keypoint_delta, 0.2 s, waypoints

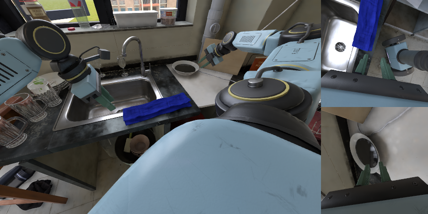R 272 329 720, -40 77 49, 49 63 -60, 26. L -174 267 282, 32 94 12, 38 -1 -92, 36. Camera 1135, 0 71 70, 100 0 0

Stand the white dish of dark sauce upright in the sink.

R500518500 L500519500
